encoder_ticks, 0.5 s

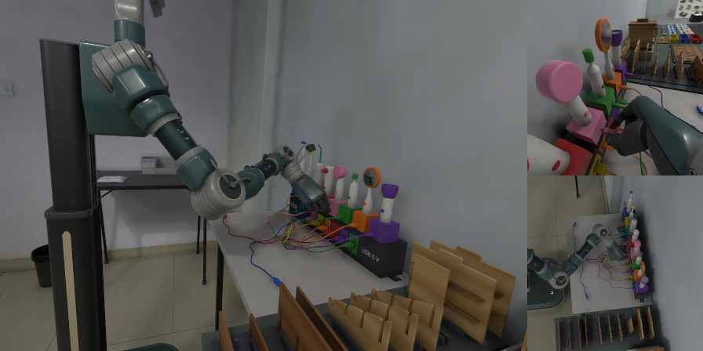R joints 34 19 -42 92 -9 -97 136, 633 -143 116, 61 13 -78, 4 -99 -13, 1, tips 17 35 124, 16 57 126, 6 45 65, -10 42 58, -22 41 53. Torso joints 770. Base. Camera 153 -820 355, 35 92 -17, 94 -34 6
2436,2264,1566,3091,1943,940,3595,1,17,35,124,16,57,126,6,45,65,-10,42,58,-22,41,53,770,0,0,2048

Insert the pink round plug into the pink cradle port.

2441,2255,1564,3074,1935,948,3603,0,20,64,111,22,27,111,6,45,64,-10,43,57,-22,41,51,770,0,0,2048
